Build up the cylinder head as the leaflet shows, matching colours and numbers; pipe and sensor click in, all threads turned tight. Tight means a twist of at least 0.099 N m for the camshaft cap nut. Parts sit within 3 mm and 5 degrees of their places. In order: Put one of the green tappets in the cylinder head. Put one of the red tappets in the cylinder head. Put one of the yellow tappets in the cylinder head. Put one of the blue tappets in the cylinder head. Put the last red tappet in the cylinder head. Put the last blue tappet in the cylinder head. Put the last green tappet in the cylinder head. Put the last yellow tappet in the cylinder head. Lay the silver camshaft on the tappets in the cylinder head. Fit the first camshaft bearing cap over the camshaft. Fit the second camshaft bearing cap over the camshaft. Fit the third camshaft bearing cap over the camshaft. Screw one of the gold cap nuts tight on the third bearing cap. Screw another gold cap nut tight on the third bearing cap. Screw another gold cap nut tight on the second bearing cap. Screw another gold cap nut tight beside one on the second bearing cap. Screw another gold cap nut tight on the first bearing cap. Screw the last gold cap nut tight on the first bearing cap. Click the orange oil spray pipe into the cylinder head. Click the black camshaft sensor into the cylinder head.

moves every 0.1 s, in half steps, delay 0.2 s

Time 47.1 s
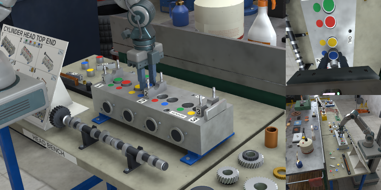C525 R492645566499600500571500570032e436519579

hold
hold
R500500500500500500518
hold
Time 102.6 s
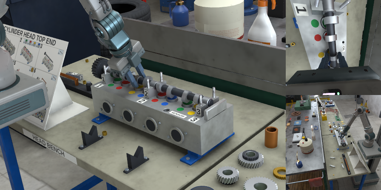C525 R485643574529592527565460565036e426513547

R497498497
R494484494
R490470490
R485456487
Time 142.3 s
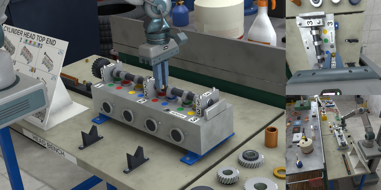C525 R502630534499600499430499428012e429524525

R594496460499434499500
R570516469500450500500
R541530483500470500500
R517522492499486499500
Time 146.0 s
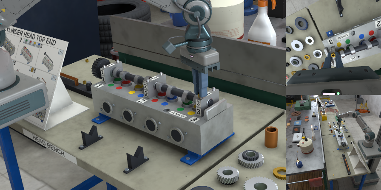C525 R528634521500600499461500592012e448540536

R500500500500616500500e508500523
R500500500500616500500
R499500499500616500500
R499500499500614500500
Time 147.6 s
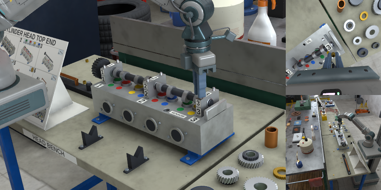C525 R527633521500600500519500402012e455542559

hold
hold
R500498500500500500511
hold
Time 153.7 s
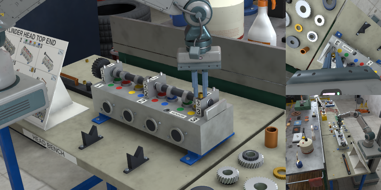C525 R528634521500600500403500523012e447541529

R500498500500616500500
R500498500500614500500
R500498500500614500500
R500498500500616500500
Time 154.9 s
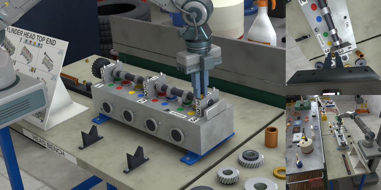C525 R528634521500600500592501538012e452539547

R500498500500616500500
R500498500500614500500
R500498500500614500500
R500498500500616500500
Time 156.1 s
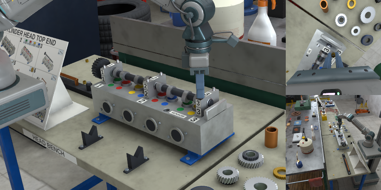C525 R528634521499600500488500401012e456543562

hold
hold
R500500500500492500500
R500500500500454500500
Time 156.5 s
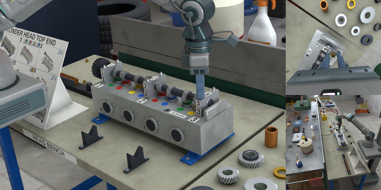C525 R528633521499600500487500401023e456543562

R500500500500412500500
R499500499500388500500e490486469
R499500501500384500500
R500500500500384500500
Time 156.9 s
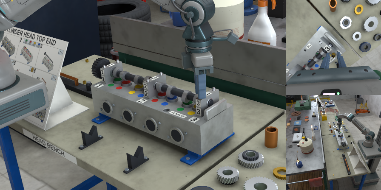C525 R528634521499600500519500402023e456542560

R500500500500384500500
R500500500500384500500
R499500501500384500500
R500500500501384501500
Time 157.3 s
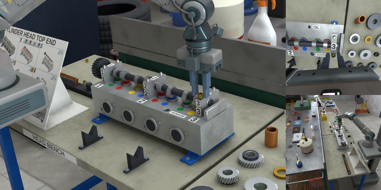C525 R528634521500600499580500440023e454540554

R500500500501386501500
R500500500500386500500
R500498500500384500500
R500498500500384500500e490500463
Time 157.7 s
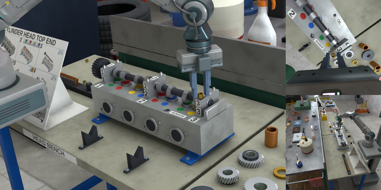C525 R528634521499600500596501529023e452539548

R500500500500384500500
R499500499500384500500
R499500501500384500500
R500500500501384501500
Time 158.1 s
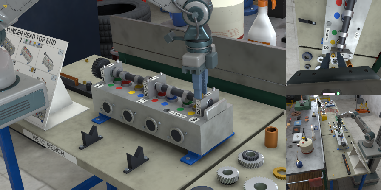C525 R528634521500600499551501586023e450539541

R500500500501386501500
R500500500500386500500
R499500501500384500500
R500500500500384500500
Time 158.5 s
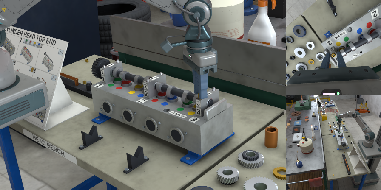C525 R528634521499600500461500592023e448540535

R500502500500384500500
R500500500500384500500e492512466
R500500500500384500500
R499500499500386500500
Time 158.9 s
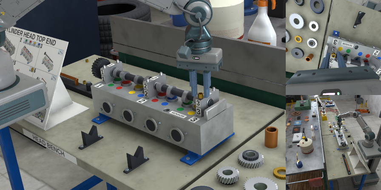C525 R528634521499600500405499532023e447541530

R500500500500386500500
R500500500500384500500
R500500500500384500500
R499500499500384500500
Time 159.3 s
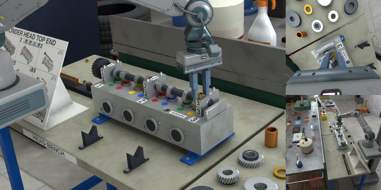C525 R528634521499600500408499461023e446544524

R500500500500392500500
R499500501501430501500
hold
R500500500
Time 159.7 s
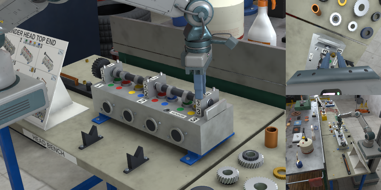C525 R528634521499600499476499403023e445547519

hold
hold
hold
R500498500499500499486
hold
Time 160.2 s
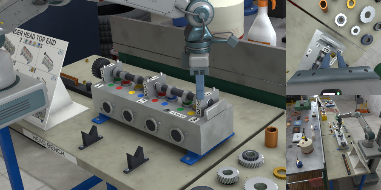C525 R528634522499600500487500401023e445548519

R500500500500500500500
R500500500500500500495
hold
R500500500500500500504
R500500500500524500500e499500499
R500500500500570500500
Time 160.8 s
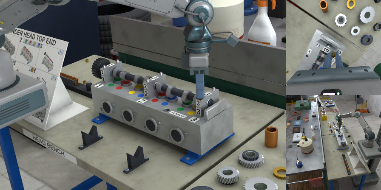C525 R528634522499600499487499401012e445547519

R500500500500602500500
R500500500500614500500
R500500500499616499500
R500498500497616500500
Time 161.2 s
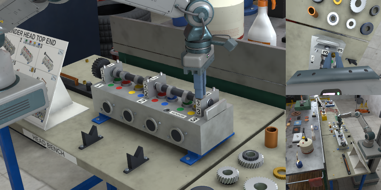C525 R528634522499600500448499415012e445546521

R500498500499616501500
R500498500500616500500e507492521
R500498500500616500500
R500498500499616501500
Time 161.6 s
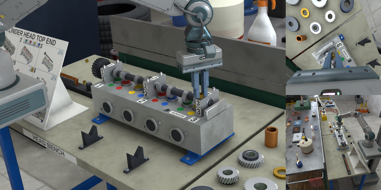C525 R528634522499600499404499471012e446543526

R500498500499616501500
R500498500499616501500
R500498500499616499500
R500498500499614499500
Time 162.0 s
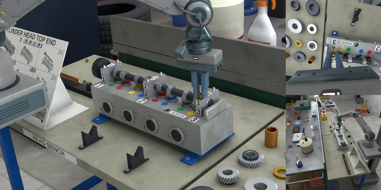C525 R528634521498600500421499561012e448541532

R500498500500614500500
R500498500500616500500
R500498500499616501500
R500498500499616501500e506498524
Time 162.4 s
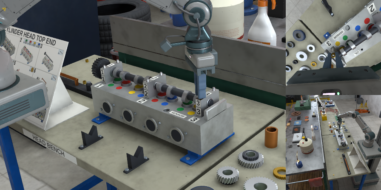C525 R528634521499600500492500600012e449540538

R501498501500616500500
R501498501500616500500
R501498501499616499500
R501498501499616499500
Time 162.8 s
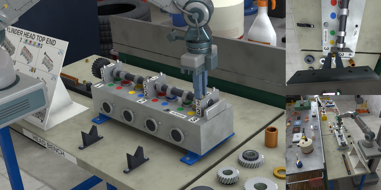C525 R528634521499600500569501573012e451539543

R501498501500614500500
R501498501500614500500
R501498501500616500500
R501498501499616499500
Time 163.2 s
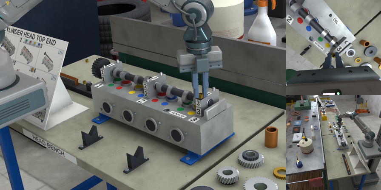C525 R528634521499600500600501498012e453540550

R501498501499616499500
R500498500500616500500e506508524
R500498500500616500500
R500498500500616500500
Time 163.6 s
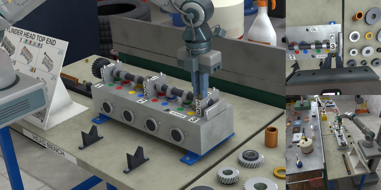C525 R528634521500600500565500424012e454541556

R501498501500590500500
R501498501500546500500
hold
hold
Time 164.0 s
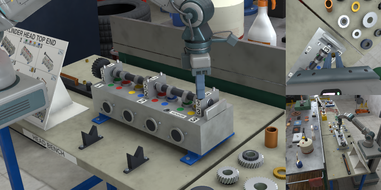C525 R528634521500600500493500400012e456543561

R501498501500500500511
hold
hold
hold
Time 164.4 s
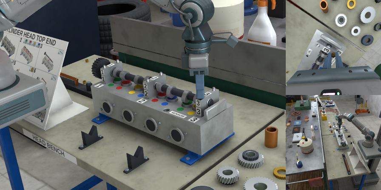C525 R528634521500600500487500401015e456543561

R499500499500490500500
R499500499500452500500
R499500499500412500500
R499500499500390500500
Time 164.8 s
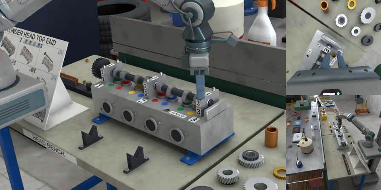C525 R528634521500600500488500401023e456543561

R500500500500384500500
R501500501500384500500
R500500500500384500500e490490466
R500500500500384500500
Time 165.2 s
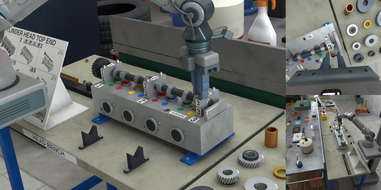C525 R528634521500600500557500418023e455541557

R500500500500384500500
R499500501500384500500
R499500501500384500500
R499500499500384500500
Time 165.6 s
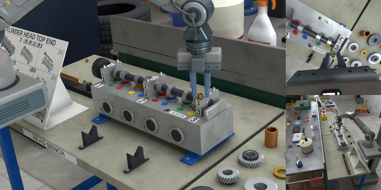C525 R528634521500600500599500488023e453540550

R500500500500384500500
R501498501500384500500
R500498500501386501500
R499500499501386501500
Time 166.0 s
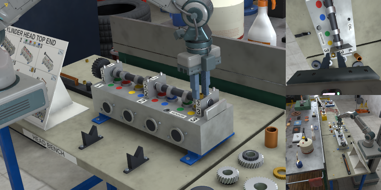C525 R528634521499600500582501558023e451539544

R500502500500384500500e492504466
R499500501500384500500
R500500500500384500500
R500500500500384500500
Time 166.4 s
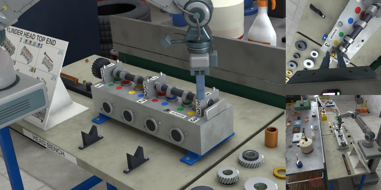C525 R528634521499600500512500599023e450540538

R500502500500384500500
R500500500500386500500
R500500500500386500500
R500500500500384500500
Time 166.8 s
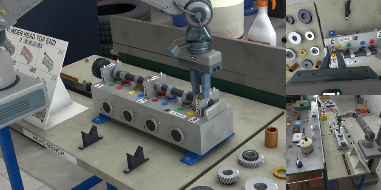C525 R528634521499600499427500568023e448541533

R500500500500384500500e491514467
R499500499500384500500
R499500499500384500500
R500500500500384500500
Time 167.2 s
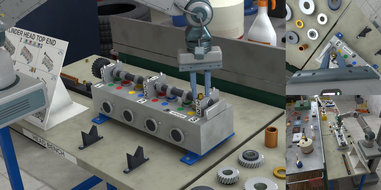C525 R528635522499600499400499491023e447543527

R500500503500384500500
R500500500500386500500
R500500500500392500500
R500502500501430501500
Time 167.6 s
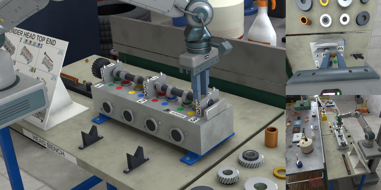C525 R528635522500600499440499420023e445546521

R500500500
R500498500500496500500
hold
R500500500500500500486
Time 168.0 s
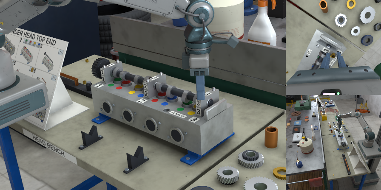C525 R528635521499600500488500401023e445548518

hold
hold
R500500500500502500495
hold
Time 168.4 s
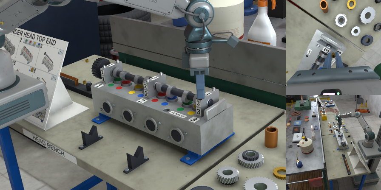C525 R528635522499600500488500401012e445548519

hold
R500500500500508500504
R500500500499546499500e500494503
R499500501499588499500
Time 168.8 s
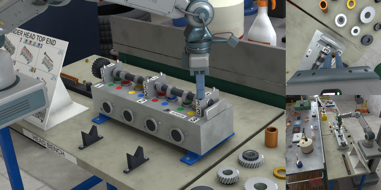C525 R528635522499600500487500401012e445548519

R499500501500610500500
R499500501500614500500
R499500501500616500500
R499500501500616500500
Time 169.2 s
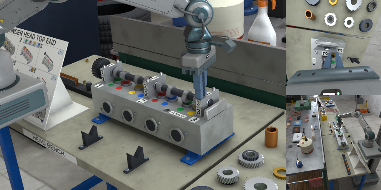C525 R528635521500600499439499421012e445546521

R499500501500616500500
R499500501500616500500
R499500501500616500500
R497500503500616500500e506492524
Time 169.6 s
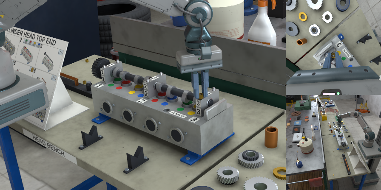C525 R528635521500600499402500482012e446543527

R500500503500616500500
R500500503500614500500
R500500503500614500500
R500500503500616500500
